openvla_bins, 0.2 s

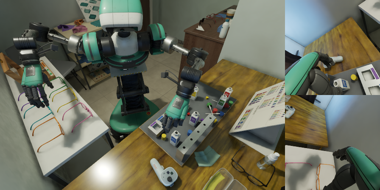R -419 -1 643, 5 71 70, 22 68 -70, 96, tips 15 -12 123, 21 106 124, 4 106 125, -13 107 122, -28 104 102. L 124 118 631, 6 70 71, 55 -62 56, 63, tips 15 -8 125, 23 -85 126, 6 -86 125, -10 -40 66, -21 -39 59. Base. Camera 706, -5 -71 -70

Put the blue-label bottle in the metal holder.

128 128 128 128 128 128 255 128 128 128 128 128 128 128 128 128 128 128 128 128 128 128 141 146 133 128 147 145 154 127 128 128 129 128 128 128 129 128 128 128 128 128 129 128 128 128 128
